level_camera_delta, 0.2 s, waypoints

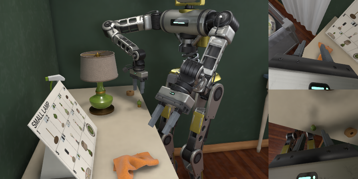R 15 457 1248, -2 100 2, -62 -3 79, 54. L 68 345 610, -53 73 -42, -62 0 78, 50. Base. Camera 570, -1 34 94, 100 2 0

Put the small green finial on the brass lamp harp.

R503526507498497498500 L500500500500501499500 B500500500
